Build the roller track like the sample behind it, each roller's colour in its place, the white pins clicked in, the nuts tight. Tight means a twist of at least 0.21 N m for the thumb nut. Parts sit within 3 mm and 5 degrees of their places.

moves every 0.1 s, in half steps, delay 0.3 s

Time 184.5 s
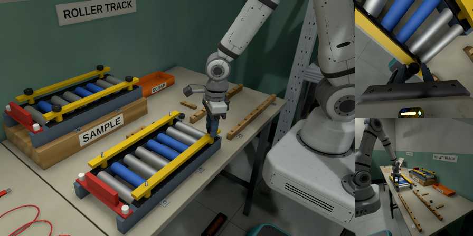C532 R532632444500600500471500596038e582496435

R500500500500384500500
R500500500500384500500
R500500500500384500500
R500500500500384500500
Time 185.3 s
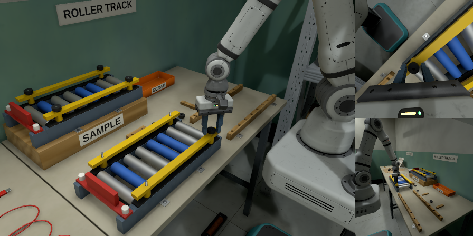C532 R532632444500600500406500467038e582496435

R500500500500428500500
hold
hold
hold
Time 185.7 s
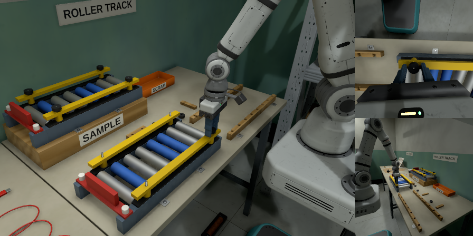C532 R532632444500600501455501411038e582496435

R500500500500516500482
R502500499500534500500
R500500500500568500500
R502500499500596500500
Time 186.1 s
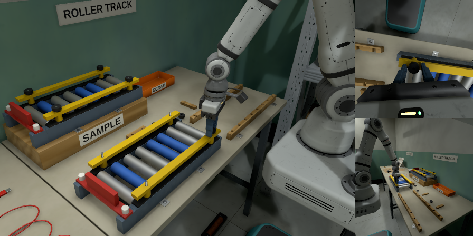C532 R532632444500600501460501409038e582496435

R502500499500612500500
R502500499500616500500
R500500500500616500500
R500500500500616500500
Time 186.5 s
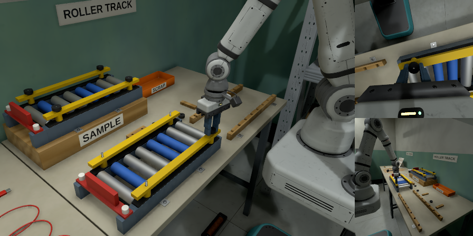C532 R532632444500600500420500440027e582496435

R499500498500616500500
R499500498500612500500
R499500498500586500500
R499500498500558500500
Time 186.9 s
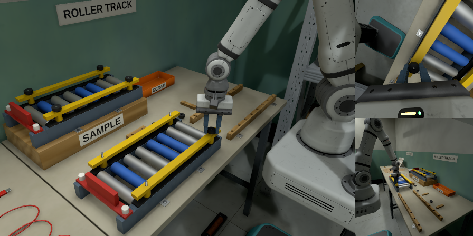C532 R532632444500600500401500517027e582496435

R499500498500542500500
R499500498500538500500
R499500498500538500500
R499500498500544500500
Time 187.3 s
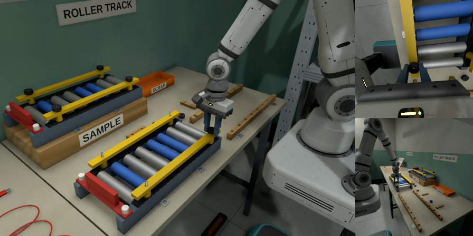C532 R532632444500600500425500566027e582496435

R499500498500568500500
R497500499500594500500
R497500499500612500500
R498500501500610500500
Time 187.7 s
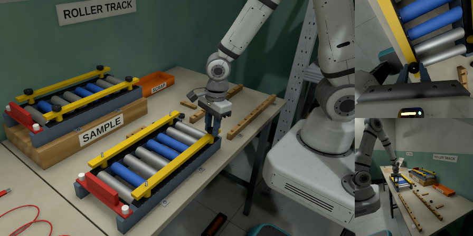C532 R532632444500600500447500585027e582496435

R498500501500586500500
R498500501500558500500
R498500501500542500500
R498500501500538500500
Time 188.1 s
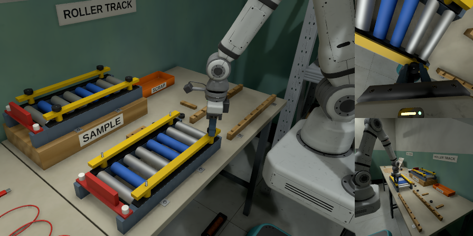C532 R532632444500600500518500598027e582496435

R498500501500538500500
R498500501500544500500
R498500501500568500500
R498500501500596500500
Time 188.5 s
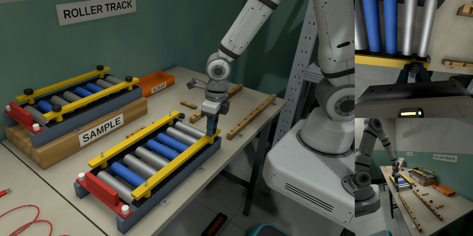C532 R532632444500600500547500588027e582496435

R498500501500612500500
R498500501500610500500
R499500503500586500500
R499500503500558500500
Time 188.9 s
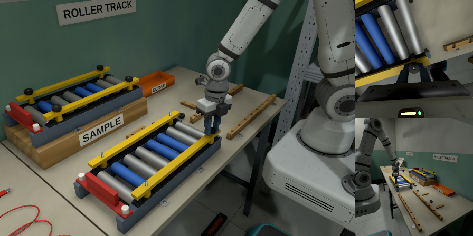C532 R532632443500600500585500553027e582496435

R499500503500542500500
R499500503500538500500
R499500503500538500500
R501500502500544500500
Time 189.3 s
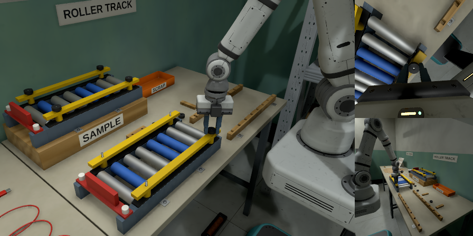C532 R532632443500600500600500501027e582496435

R501500502500568500500
R501500502500596500500
R501500502500612500500
R501500502500616500500
